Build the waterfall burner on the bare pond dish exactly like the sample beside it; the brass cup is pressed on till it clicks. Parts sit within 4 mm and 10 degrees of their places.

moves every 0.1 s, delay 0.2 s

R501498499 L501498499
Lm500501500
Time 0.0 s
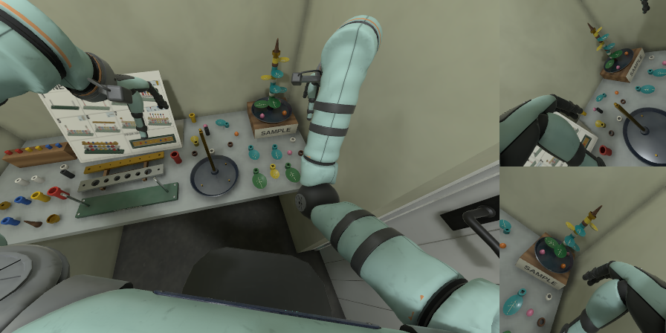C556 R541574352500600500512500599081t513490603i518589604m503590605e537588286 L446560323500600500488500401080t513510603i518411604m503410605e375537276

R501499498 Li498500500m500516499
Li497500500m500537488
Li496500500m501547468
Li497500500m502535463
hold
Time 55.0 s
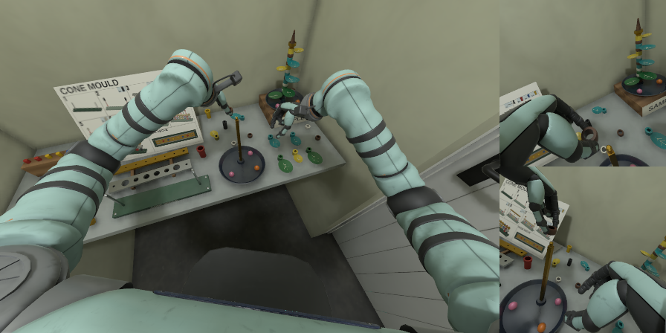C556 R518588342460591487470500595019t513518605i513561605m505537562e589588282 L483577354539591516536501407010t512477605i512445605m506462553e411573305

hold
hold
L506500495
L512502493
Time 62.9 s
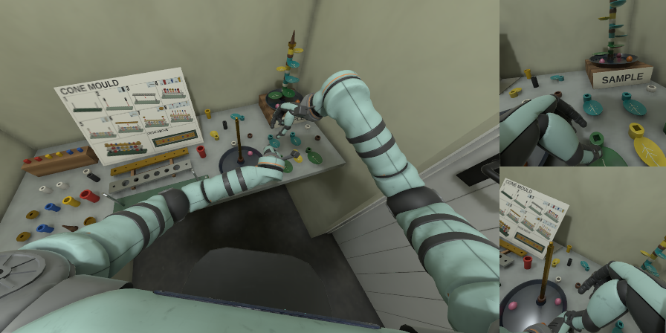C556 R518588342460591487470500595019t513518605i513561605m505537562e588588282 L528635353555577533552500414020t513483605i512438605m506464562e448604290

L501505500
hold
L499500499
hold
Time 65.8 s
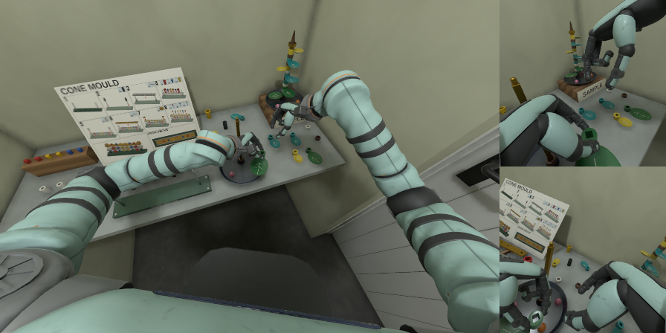C556 R518588342460591487470500595019t513518605i513561605m505537562e589588282 L507600333560579491484501401009t513476605i513446605m506463553e405582298

L494463504499529500500
L495466508499529499500e501474510
L495470511499529498500e510487511
L495475513498529498500e518493514
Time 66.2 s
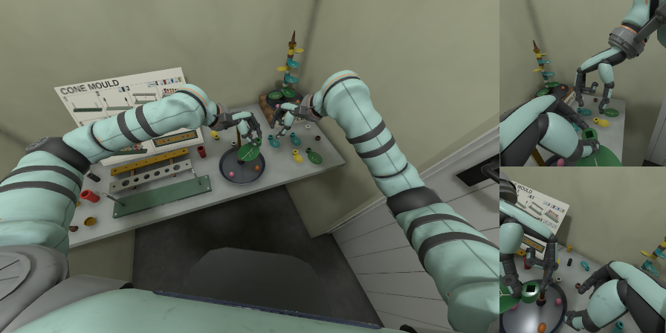C556 R518588342460591487470500595019t513518605i513561605m505537562e589588282 L503585334550579466444500417009t514476605i513446605m506463553e401565302

L494481515498528499500e524495515
L492487516499525499500
L490493514499520498500
L490498512499514499500
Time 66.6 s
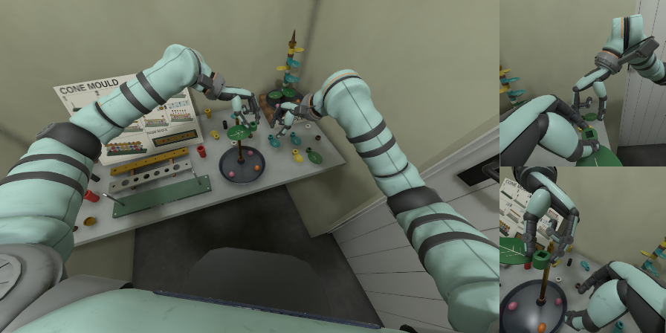C556 R518588342460591487470500595019t513518605i513561605m505537562e589588282 L500577340533577446415500447009t514476605i513446605m506463553e410562308

L494499507500507500500
hold
Lt501489497i502511497m500500499
L500498498t501493498i501508498
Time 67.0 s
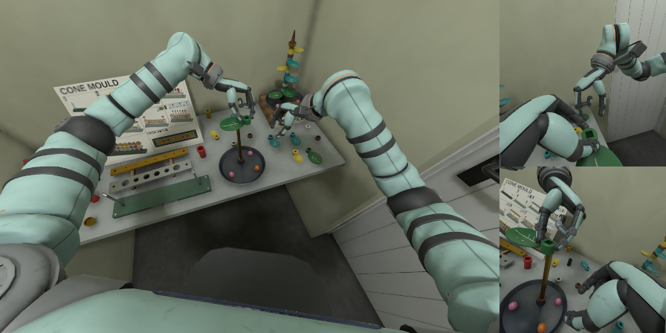C556 R518588342460591487470500595019t513518605i513561605m505537562e589588282 L497577344527576441409500459009t514476605i513446605m506463553e414562310

Lt501494499i501506499m500500501
hold
L495499504i501507498m500500502
L487500512500499500500
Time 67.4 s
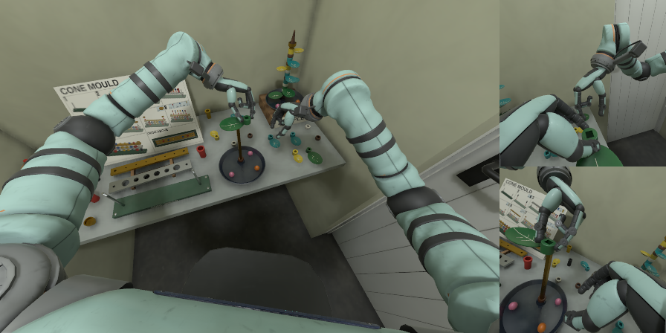C556 R518588342460591487470500595019t513518605i513561605m505537562e589588282 L497577344527577442409500459010t514477605i513446606m506463553e414562310

L482501516
L482501515500499501500t500492498
L487501511500499501500t500491498i501508498
L495502504t501489497i502509497m500500499
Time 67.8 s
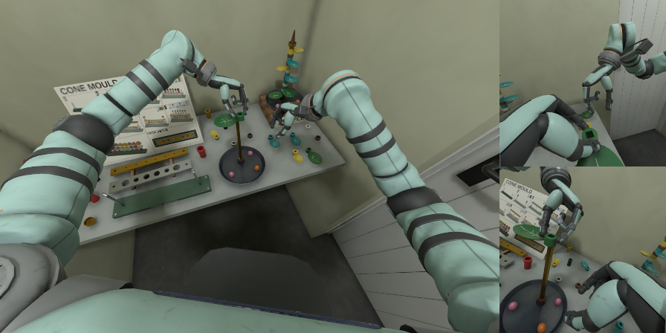C556 R518588342460591487470500595019t513518605i513561605m505537562e589588282 L490578350527576442409500458010t514477605i513446605m506463554e414561310

L500504500t501491498i501508498
L500506498t501493498i501506498
L500507498m499500501
L500507499
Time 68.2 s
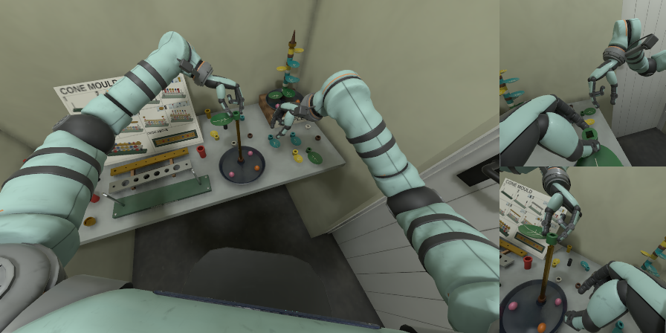C556 R518588342460591487470500595019t513518605i513561605m505537562e589588282 L488580352527577442410500457010t514477605i513446605m506463554e414561310

L500505499
hold
hold
hold
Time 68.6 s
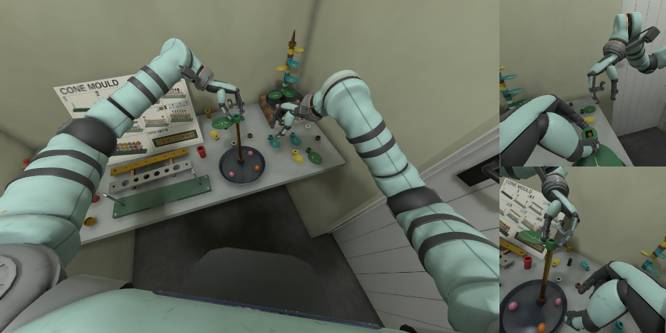C556 R518588342460591487470500595019t513518605i513561605m505537562e589588282 L488583352527577442410500457009t514476604i513445605m505463555e414563309

hold
hold
L500498498
L501498497
hold
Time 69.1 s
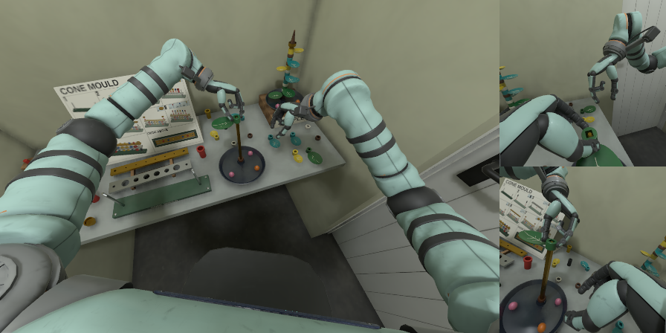C556 R518588342460591487470500595019t513518605i513561605m505537562e589588282 L488583352527577442410500457009t514476604i513445605m505463555e414563309

hold
hold
L500510499
L500522499
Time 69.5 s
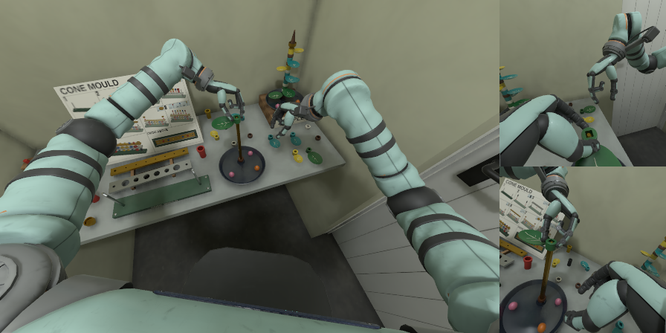C556 R518588342460591487470500595019t513518605i513561605m505537562e589588282 L489583352527577442410500457009t514476604i513445605m505463555e414563309

L500532498
L500539498t501494499
L500542498i501508499
L500542498t501492498i501509498
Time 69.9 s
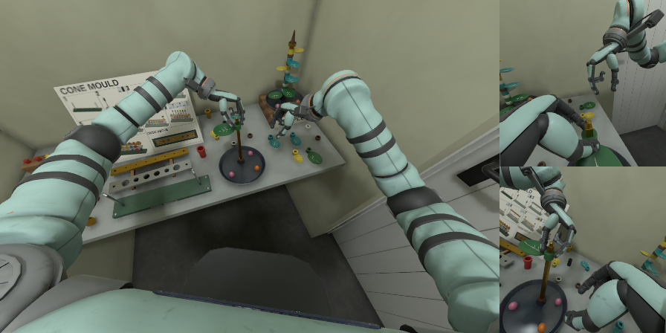C556 R518588342460591487470500595019t513518605i513561605m505537562e589588282 L489594352527576442410500457009t514476604i513445605m505463555e415570308

L500542498t501491498i501511497m500500499
L500542498t501490497i501512496
L500541498t502489497i502513496
L499538498t502487497i502514496m500500499
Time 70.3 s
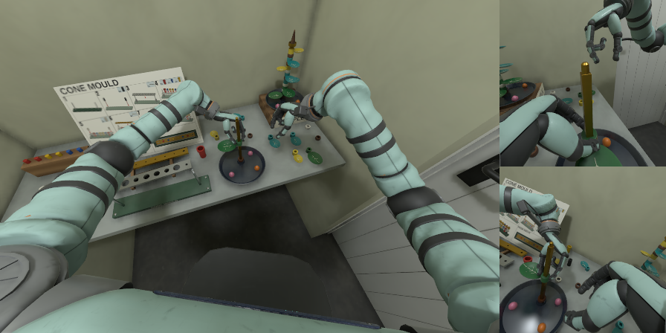C556 R518588342460591487470500595019t513518605i513561605m505537562e589588282 L488613352527576441410500457009t514476605i512445606m505463554e419579305

L499530498
L500520498t501488497
L500509498
hold
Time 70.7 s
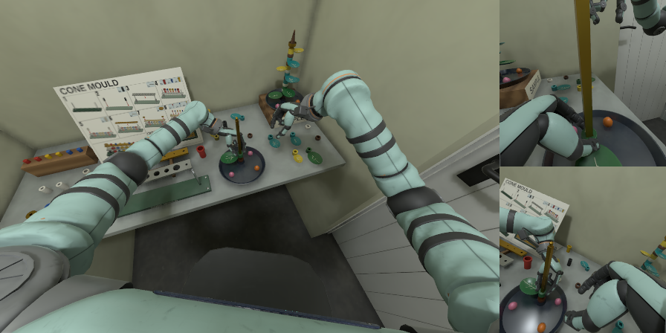C556 R518588342460591487470500595019t513518605i513561605m505537562e589588282 L488628351528576441410500457008t515475605i512445606m505463553e423584304

hold
Lt501492498i501509498
Lt500497499i500503499
Lt500501500i500499500
Lt500501500i500499500
Lt500502500i500499500
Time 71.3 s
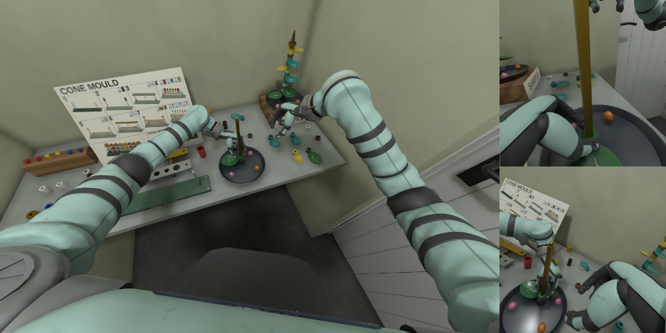C556 R518588342460591487470500595019t513518605i513561605m505537562e589588282 L488630352527577442410500457009t514476605i512445606m505463553e424585304

Lt500503500i500498500
Lt500506500i500495500m500500501
Lt499507500i500494500m500501505
Lt499505500m500501506
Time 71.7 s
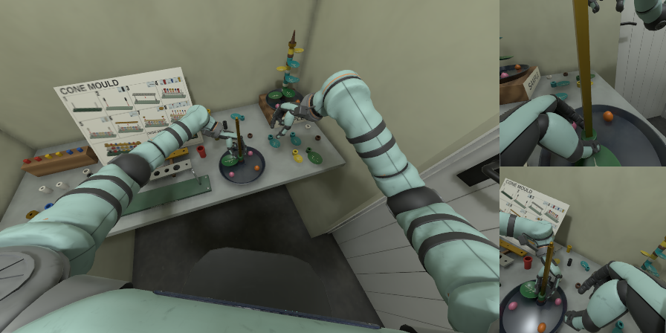C556 R518588342460591487470500595019t513518605i513561605m505537562e589588282 L488630351527577442410500457013t514479605i512442606m505463553e424585304

Li500498500m500501506
Lm500500505
hold
L499497500
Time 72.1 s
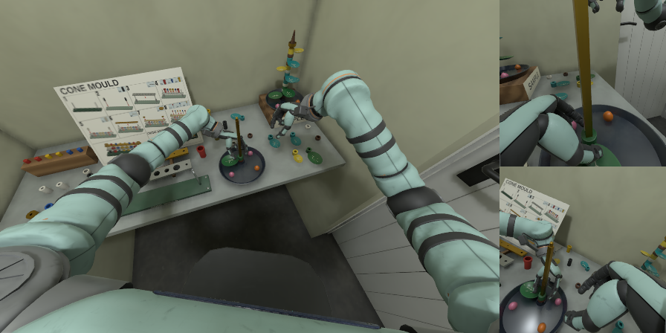C556 R518588342460591487470500595019t513518605i513561605m505537562e589588282 L488630352527577442410500457021t513484605i512437606m505464560e424585304

L495489504500498500500
L489479508500496500500
L480468509501492500500
L472458506502488500500
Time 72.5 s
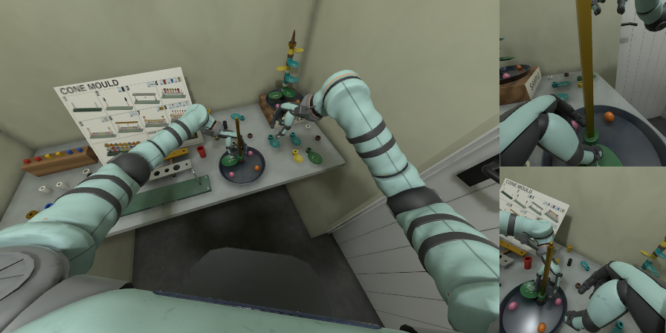C556 R518588342460591487470500595019t513518605i513561605m505537562e589588282 L487627353528577442411499455021t513484605i512437606m505464562e422583304

L465454498501484499500e448483484
L461453491501482499500
L458454486501480499500
L457456483501479499500
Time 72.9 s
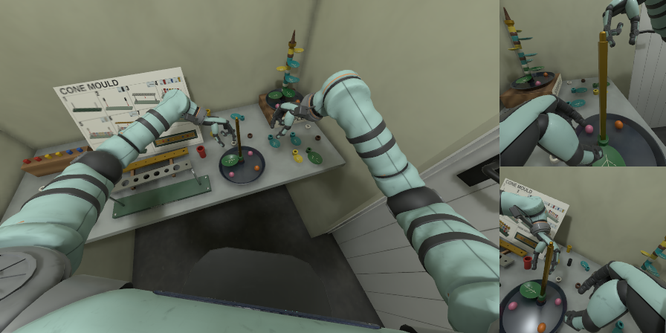C556 R518588342460591487470500595019t513518605i513561605m505537562e589588282 L474610355539578451421501438021t513484605i512437606m505464562e400576297

L456459482500479498500
L455462481500479498500
L452464481500479499500
L451468481500479499500
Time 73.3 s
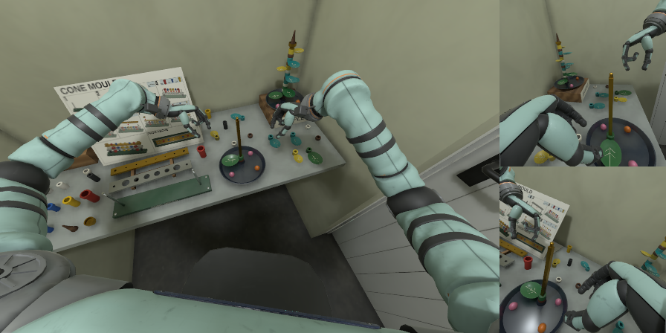C556 R518588342460591487470500595019t513518605i513561605m505537562e589588282 L455592349553578468445503416021t513484605i512437606m505464562e378563279

L457474484500481499500
L463480487499484500500
L467483488499486500500e498447470
L474488490499489500500e496486475
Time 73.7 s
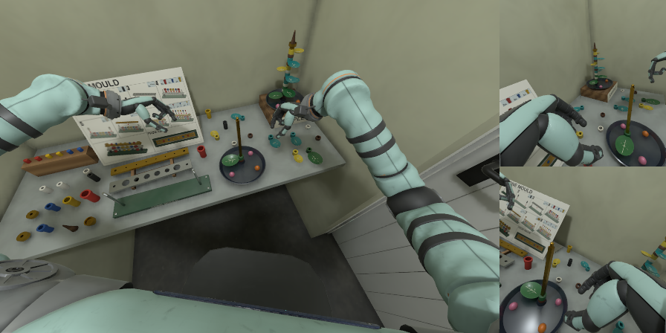C556 R519588342460591487470500595019t513518605i513561605m505537562e589588282 L436580343561578486473504404021t513484605i512437606m505464562e368542259

L476492493500491500500e492525478
L472493494500490500500e493526479
L474493493500490500500e496515481
L474493492500490500500
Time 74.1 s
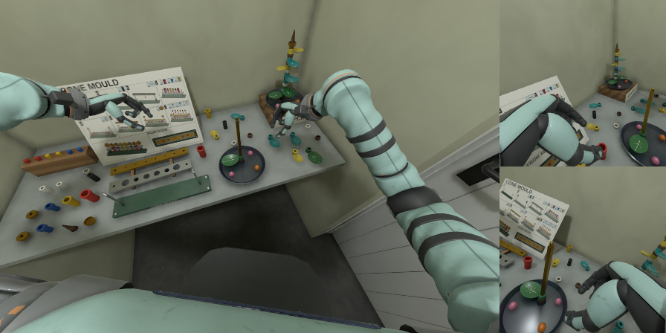C556 R518588342460591487470500595019t513518605i513561605m505537562e589588282 L423575340563578496490504401021t513484605i512437606m505464562e365543248

L462495490499486501500
L448497489499481501500
L441502489499480501500
L440507490499481501500
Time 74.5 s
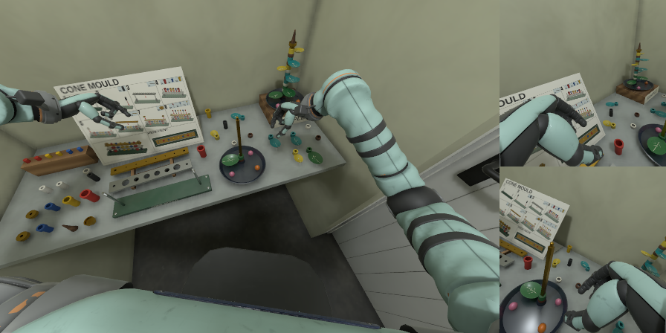C556 R519588342460591487470500595019t513518605i513561605m505537562e589588282 L408573337562578508509503400021t513484605i512437606m505464562e364549237

L441514492499482501500
L443519493499483502500
L446523494499484502500
L447527495498484502500
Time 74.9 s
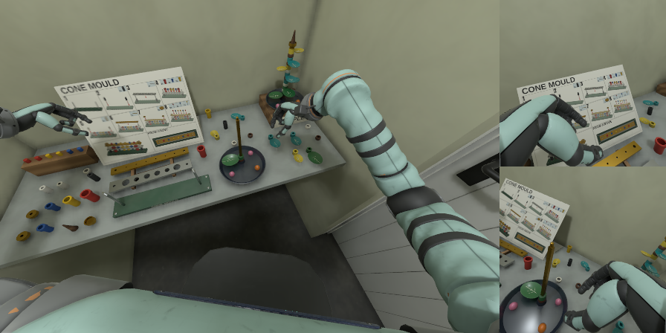C556 R519588342460591487470500595019t513518605i513561605m505537562e589588283 L382578334557579524536502407021t513484605i512437606m505464562e365555228

L449531496498485502500
L451535496498487502500
L453538496498488502500
L455540497498488502500
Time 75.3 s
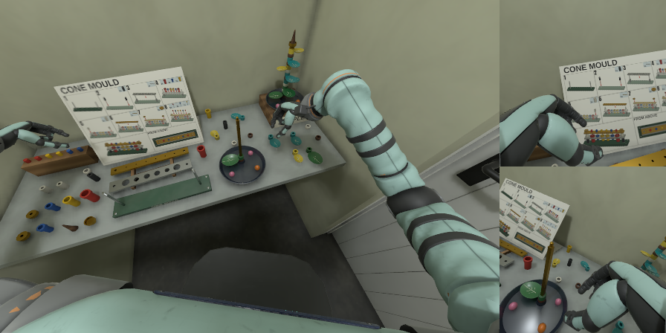C556 R519588342460591487470500595019t513518605i513561605m505537562e589588283 L359591333549580534555501417021t513484605i512437606m505464562e366560227

L457542498498489503500
L460544499498489503500
L465545499498490503500
L471543500498491503500
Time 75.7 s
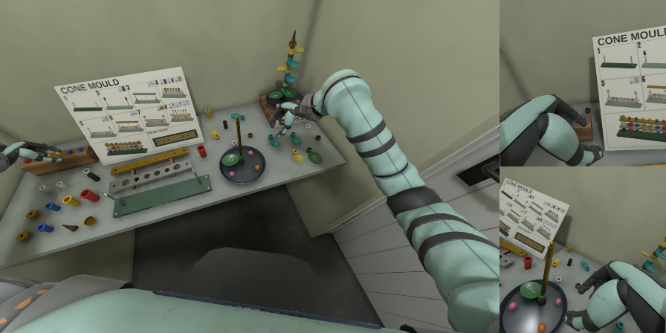C556 R519588342460591487470500595019t513518605i513561605m505537562e589588283 L341606333543582538567500425021t513484605i512437606m505464562e367566231

L481535502498492502500
L491526502498493502500
L497514501
hold
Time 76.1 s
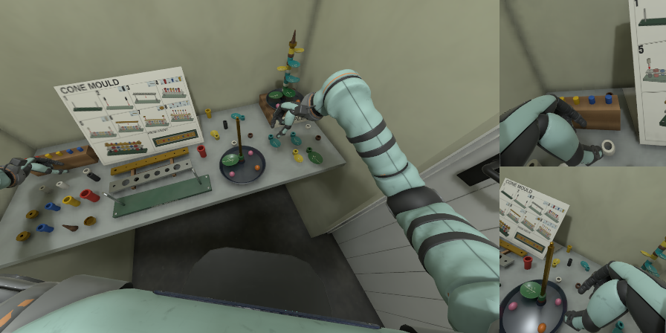C556 R519588342460591487470500595019t513518605i513561605m505537562e589588282 L328625334535584541577500436021t513484605i512437606m505464562e370577240

hold
hold
hold
hold
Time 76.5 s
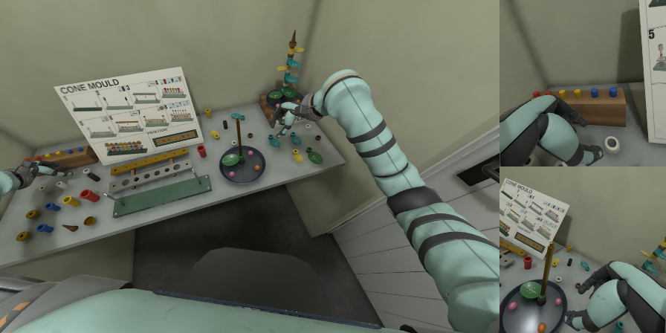C556 R519588342460591487470500595019t513518605i513561605m505537562e589588282 L327628334533585541578500437021t513484605i512437606m505464562e370577241

hold
L502498499
hold
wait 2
L505504504500501500500
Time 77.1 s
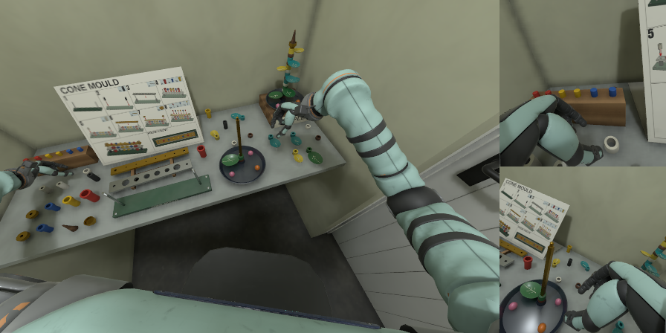C556 R519588342460591487470500595019t513518605i513561605m505537562e589588282 L327628334533585541578500437021t513484605i512437606m505464562e370577241

L510510509500502500500
L512514511500502500500
L512516510500502500500
L508515506501502500500
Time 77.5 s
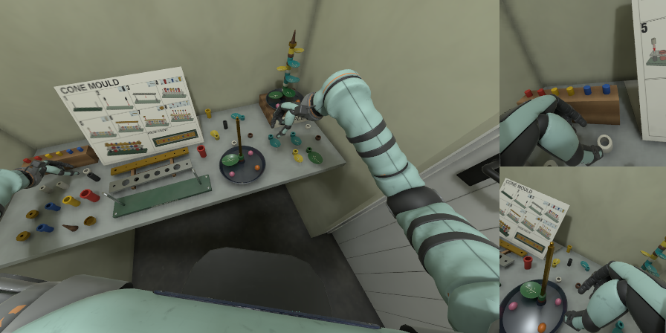C556 R519588342460591487470500595019t513518605i513561605m505537562e589588282 L330632337534585540577500436021t513484605i512437606m505464562e371579243

L504512502
L502505500500500500500
hold
L501498499
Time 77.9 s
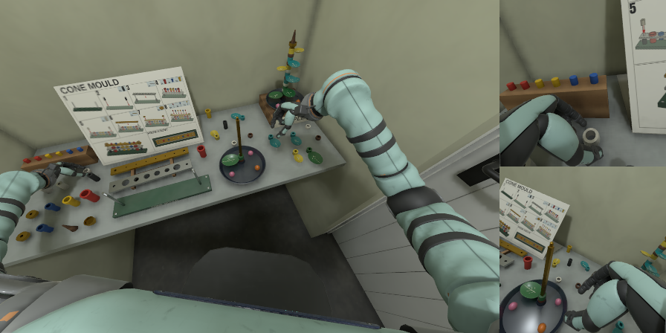C556 R519588342460591487470500595019t513518605i513561605m505537562e589588282 L332639340535585540575500434021t513484605i512437606m505464562e374584247

hold
Lt500496500i501505500
Lt500494500i501508500
Lt500494500
Lt500494500i500507500
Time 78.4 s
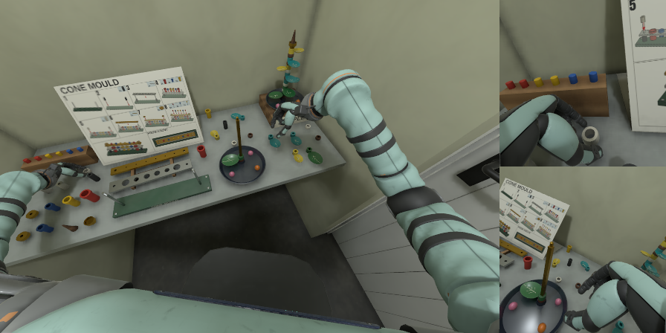C556 R519588342460591487470500595019t513518605i513561605m505537562e589588282 L332639340535585540575500434017t513481605i513440606m505464562e374584247

Lt500495500i500507500
Lt500497499i500505499
Lt500493498i501508497m500500499
Lt500490497i501510496m500500497
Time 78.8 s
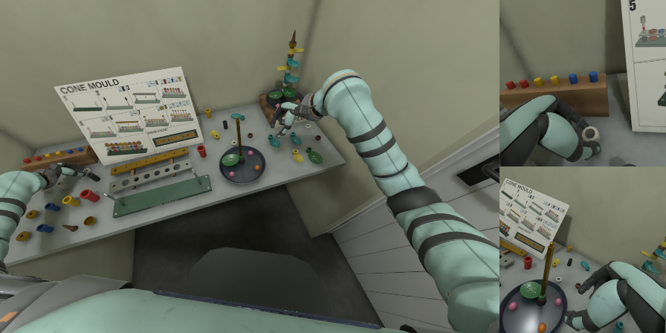C556 R519588342460591487470500595019t513518605i513561605m505537562e589588282 L332639340535585540575500434012t513479605i513445607m505464562e374584247

Lt501489497
Lt501488497i501511497m500500497
L502496499m500500497
L503487500500502500500
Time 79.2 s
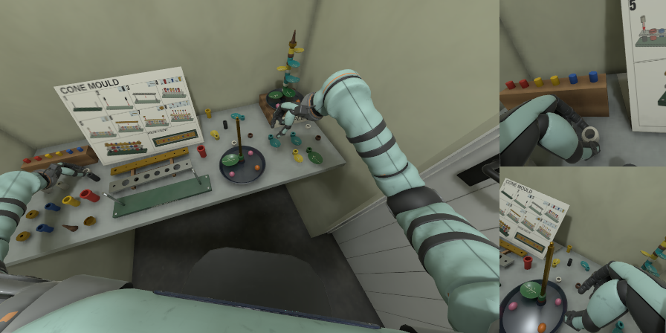C556 R519588342460591487470500595019t513518605i513561605m505537562e589588282 L332639340535585540575500434010t513478605i513446605m505464559e374584247

L507476500500504500500
L518466501500508500500m500500497
L530460504500512500500
L541460506501515500500
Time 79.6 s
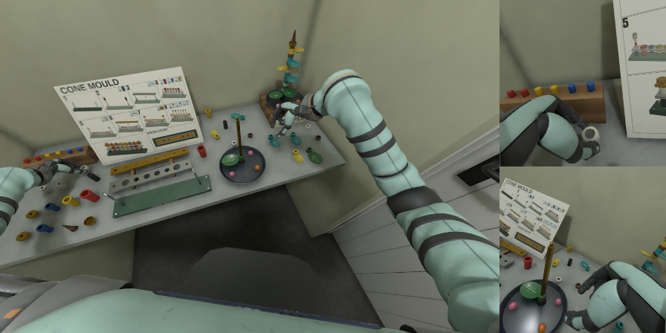C556 R519588342460591487470500595019t513518605i513561605m505537562e589588282 L335632340537585538572500431010t513478605i513446605m505464557e373582245

L549463506501516499500m500499498
L553468507500517499500e494482497
L555471508500517499500e495484503
L557473508500517499500e497489506
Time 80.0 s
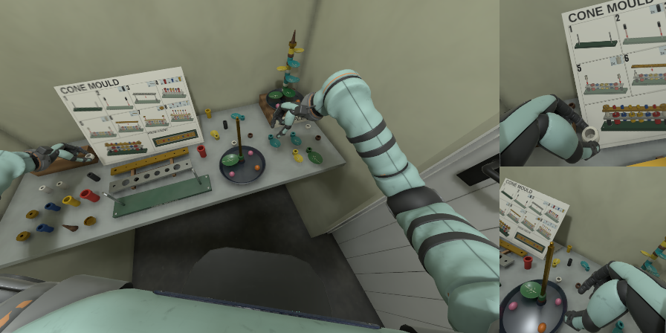C556 R519588342460591487470500595019t513518605i513561605m505537562e589588282 L353617343544585530556500417011t513478605i513446606m505463554e369574240

L557475507500517499500
L558476508500518500500
L558478508500518500500
L558478508500517499500
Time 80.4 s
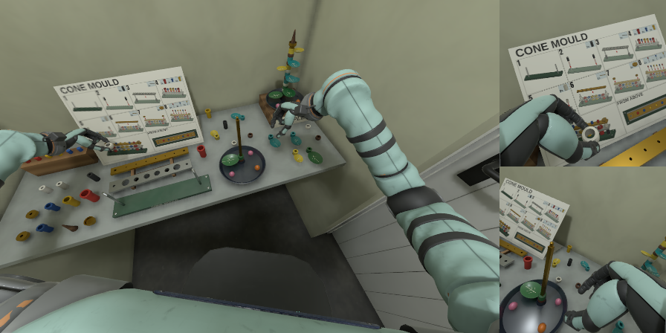C556 R519588342460591487470500595019t513518605i513561605m505537562e589588282 L381605347550585516530500405011t513478605i513446606m505463553e367566243

L559478508500517499500
L559479508500517499500
L559480508500517499500
L560480508501517499500
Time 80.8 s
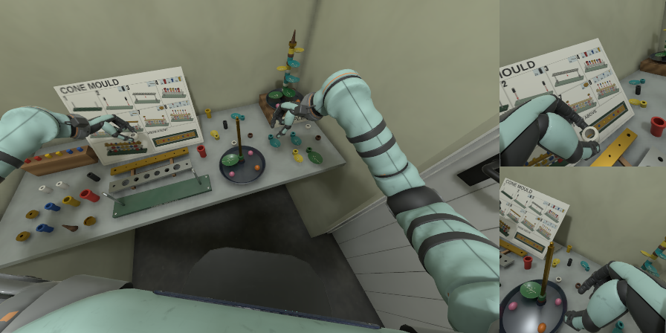C556 R519588342460591487470500595019t513518605i513561605m505537562e589588282 L404598350552585504508500400011t513478605i513446605m505463553e367564251

L560480508501516499500
L560481507500516499500e518509540
L561481507500517500500e523511543
L561481507501517500500
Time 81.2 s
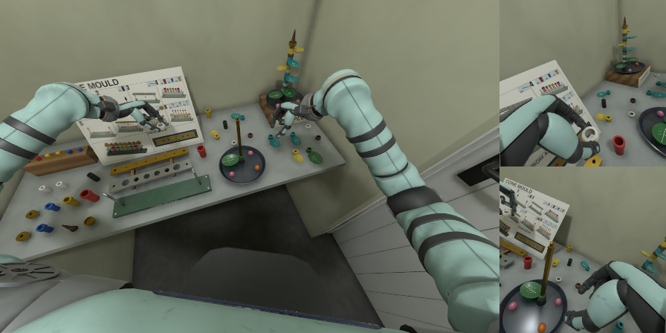C556 R519588342460591487470500595019t513518605i513561605m505537562e589588282 L429590353552585491484500401011t513478605i513446606m505463553e371564265

L561482507501517499500
L561482506500518499500
L561483505500518500500
L560484504501517500500
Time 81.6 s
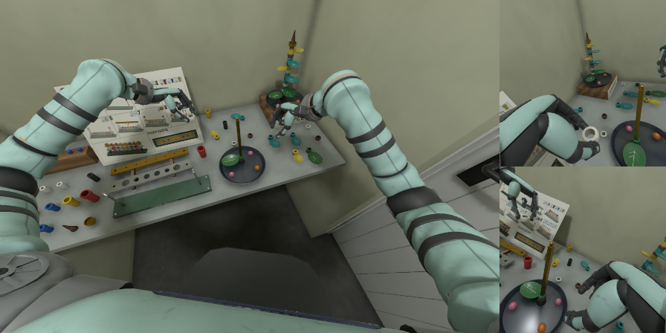C556 R518588342460591487470500595019t513518605i513561605m505537562e589588282 L458583356547585476455499410011t513478605i513446605m505463553e386567288

L555486502501516500500
L543491498501513499500
L530495495501510499500
L515497496
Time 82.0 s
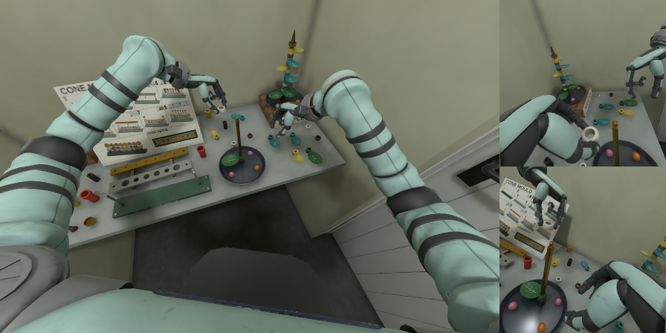C556 R518588342460591487470500595019t513518605i513561605m505537562e589588282 L479578357541585466437499422011t513478605i513446606m505463553e399566300

L504497498500502500500
hold
hold
L505500494501499500500t500489497i502511497
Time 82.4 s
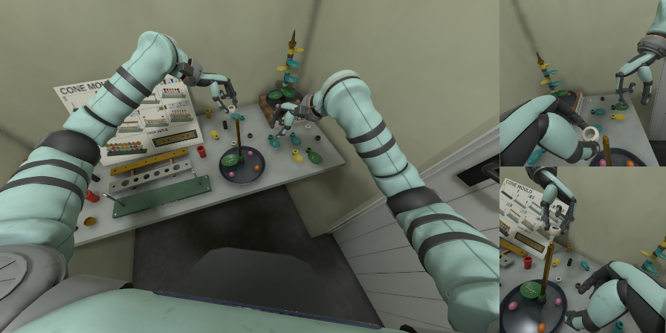C556 R518588342460591487470500595019t513518605i513561605m505537562e589588282 L485577356538585463431500427011t513478605i513446605m505463553e405566304

L509502490
L508502489
L507502491
L504502495
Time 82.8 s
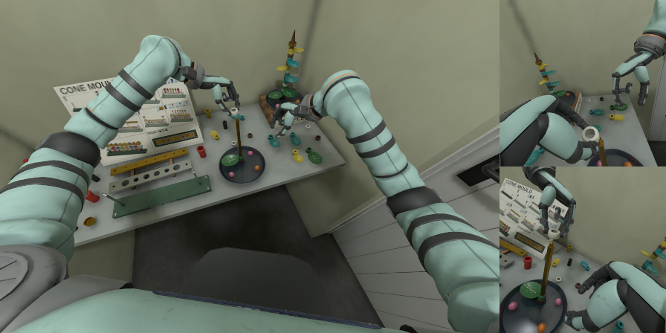C556 R518588342460591487470500595019t513518605i513561605m505537562e589588282 L487579353539585464432500427011t512478604i513446606m505463553e404567304

L501503498
L501505499
L501506499
L500507498
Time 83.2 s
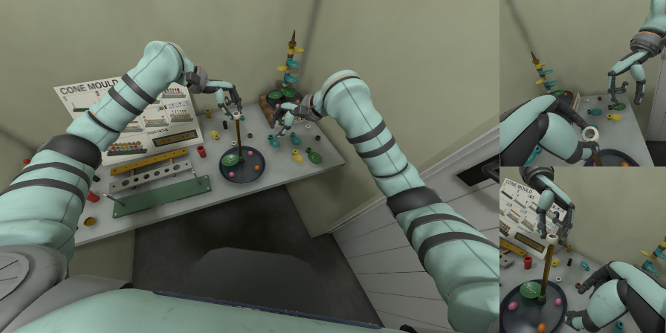C556 R518588342460591487470500595019t513518605i513561605m505537562e589588282 L488581352539585464432500427011t512478604i513446606m505463553e405568303

L500507498
L500504499
hold
hold
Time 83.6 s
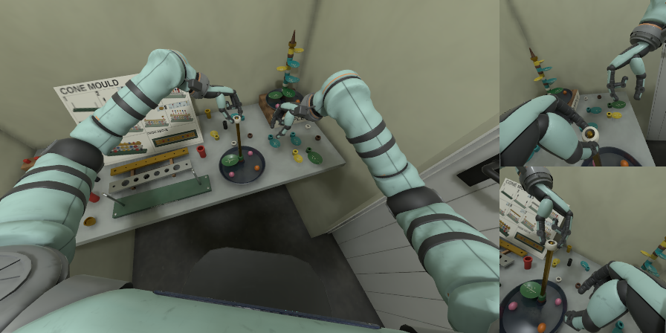C556 R518588342460591487470500595019t513518605i513561605m505537562e589588282 L488584352539585464432500427011t512478604i513446606m505463553e405570303

hold
L500508499e504510498
L500519499
L500529499t501491498i501510497
